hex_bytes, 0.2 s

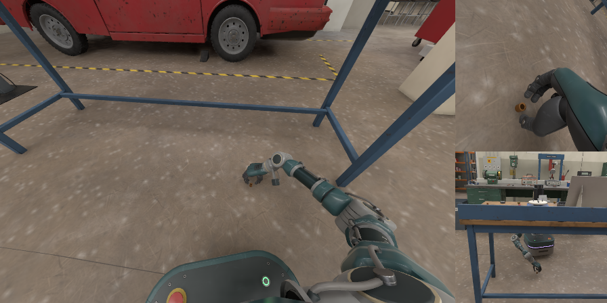R 128 710 420, 0 100 0, -98 0 22, 29, tips 15 25 124, 24 69 125, 7 68 125, -10 40 66, -22 39 60. Base. Head -9 48. Camera 749, 0 74 67, 100 0 0

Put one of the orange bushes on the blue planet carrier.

8168018BE800800800CA87FF8298008007CE8008007CC800800800800800800800800800800800800
